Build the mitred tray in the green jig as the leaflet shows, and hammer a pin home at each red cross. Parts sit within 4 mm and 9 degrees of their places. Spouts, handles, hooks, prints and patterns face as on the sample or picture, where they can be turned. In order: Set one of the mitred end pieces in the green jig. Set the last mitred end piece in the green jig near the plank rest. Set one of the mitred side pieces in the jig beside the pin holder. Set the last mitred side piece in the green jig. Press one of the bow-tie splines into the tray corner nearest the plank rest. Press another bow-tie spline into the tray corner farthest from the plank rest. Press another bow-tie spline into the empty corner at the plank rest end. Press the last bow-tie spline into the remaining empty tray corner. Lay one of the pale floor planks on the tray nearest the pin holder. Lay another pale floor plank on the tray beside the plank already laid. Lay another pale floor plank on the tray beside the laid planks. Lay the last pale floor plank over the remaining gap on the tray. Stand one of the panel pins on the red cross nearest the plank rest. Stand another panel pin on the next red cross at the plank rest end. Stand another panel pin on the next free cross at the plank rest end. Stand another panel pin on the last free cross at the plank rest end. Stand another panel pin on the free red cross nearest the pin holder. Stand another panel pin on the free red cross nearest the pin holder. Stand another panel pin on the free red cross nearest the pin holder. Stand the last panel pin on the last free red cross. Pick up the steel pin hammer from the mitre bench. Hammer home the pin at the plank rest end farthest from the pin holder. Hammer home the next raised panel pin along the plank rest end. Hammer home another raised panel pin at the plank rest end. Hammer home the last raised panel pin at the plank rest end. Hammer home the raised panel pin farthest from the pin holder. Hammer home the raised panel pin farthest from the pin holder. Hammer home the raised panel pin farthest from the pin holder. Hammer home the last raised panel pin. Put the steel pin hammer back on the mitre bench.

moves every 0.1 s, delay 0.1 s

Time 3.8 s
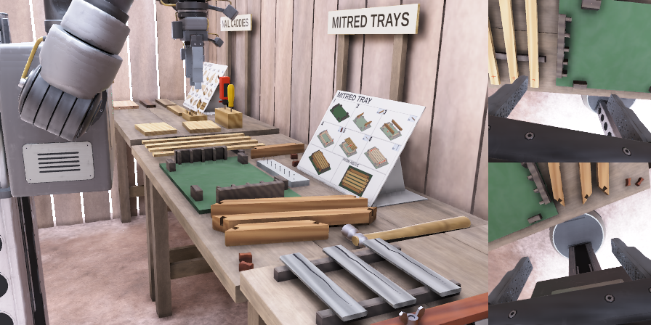C515 R471525517500600500524500403110e473443450 L458542641500600500524500403110e396461632

hold
R500498500 L500497500
R500492500e500492500 L500492500e500492500
R500484500e501483500 L500484499e500484501
R500477499e500477500 L500477499e500477500
R500472499e497476499 L500472500e500475498
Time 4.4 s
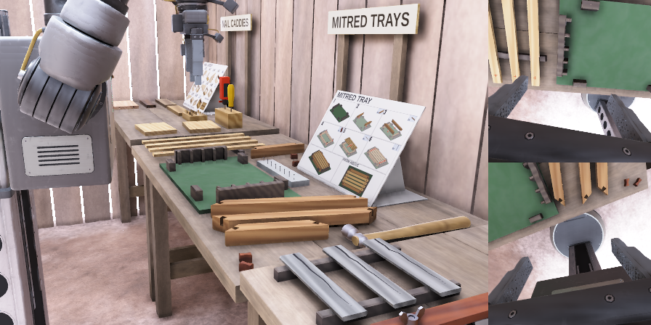C515 R472520517500600500524500403110e473440450 L458537641500600500524500403110e396458632

R500473500e497477499 L500472500e500475497
R500476500e499478500 L500475500e500477499
R500480500e501479500 L500480500e500479501
R500480500e501479500 L500480500e500479501
R500479500e500478500 L500479500e500478500
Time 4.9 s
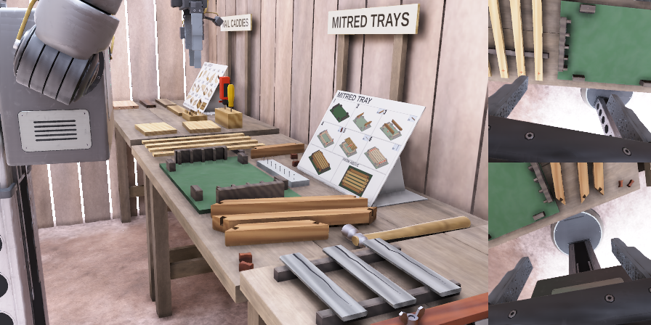C515 R472507517500600500524500403110e472428450 L458524641500600500524500403110e396446632

R499478499e500478500 L500478500e500478500
R499480499e501478500 L500480499e500479501
R500486500e504481501 L500485499e500483503
R500493500e503490501
hold
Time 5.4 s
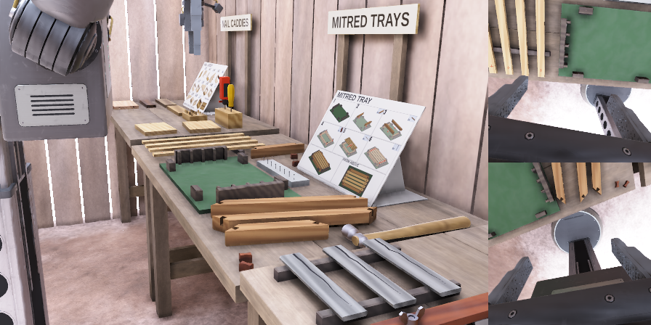C515 R471498517500600500524500403110e473417450 L458515641500600500524500403110e396435632

R501500500
hold
hold
hold
R501500500500501500500
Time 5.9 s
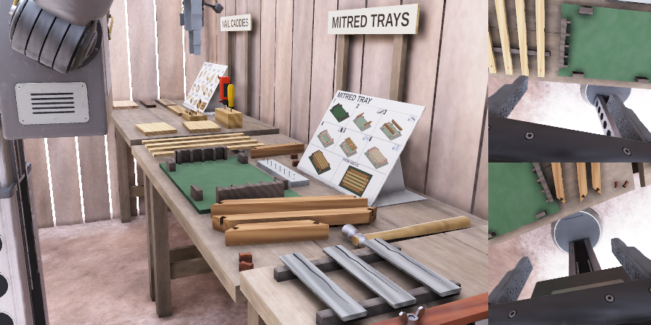C515 R472498517500600500524500403110e473417450 L458515641500600500524500403110e396435632

R503502501501504500500
R506505501501508500500
R510508501501513501500
R514511500502518501500
R518514501502523501500
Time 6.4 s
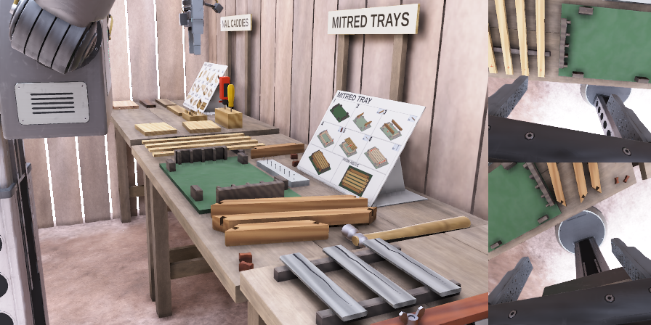C515 R475500517499600501511501401110e475418450 L458515641500600500524500403110e396435632

R520517500502526502500e518511498
R523520500502530502500e520513498
R524524499502534502500e523516497
R526528498502538502500e526520497
R527531497502540503500e527523496
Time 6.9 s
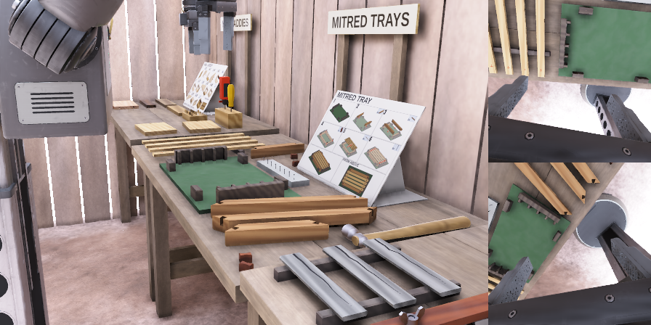C515 R486511517498600506459504409110e486425450 L458515641500600500524500403110e396435632

R528534495502542503500e527525496
R527537493501544503500e527527496
R526541491500546504500e527529496
R525543489500546504500
R523544487499546503500
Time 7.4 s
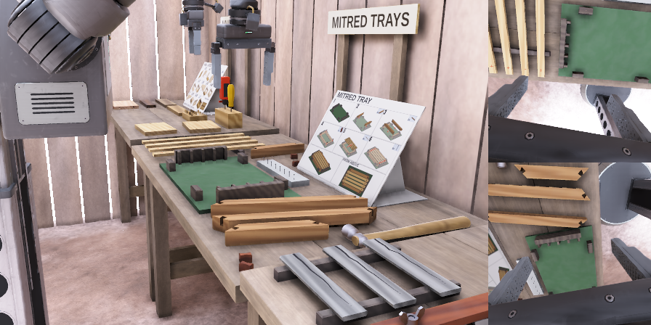C515 R500530514497600509407500465110e500438448 L458515641500600500524500403110e396435632

R520546485498547503500
R518546483498546503500e521533494
R515546482498545503500e519532493
R512545480498543502500e517532494
R509543480497540502500e515531494
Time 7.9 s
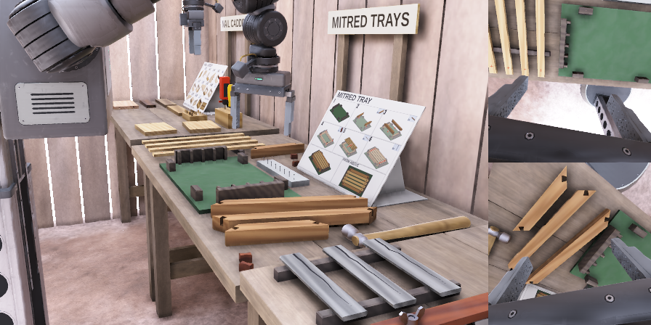C515 R509554506498600507410495544110e512456445 L458515641500600500524500403110e396435632

R507541480497538501500
R505538481497535501500
R503534481497532500500
R501531483498528500500
R500526485498524500500
